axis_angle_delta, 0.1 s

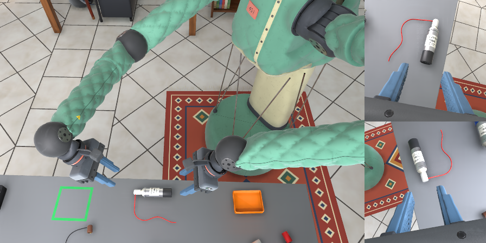R 881 219 127, -40 38 -84, 65 76 4, 36. L 713 345 111, 49 -29 -82, -53 -85 -2, 52. Camera 899 626 933, -30 -47 -83, -84 55 -1

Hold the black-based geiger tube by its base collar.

right position: -0.6 1.5 -2.8; rotation: -0.47 -0.15 0.87 5.2
left position: 0.9 -0.8 -2.0; rotation: 0.34 0.83 -0.44 3.4
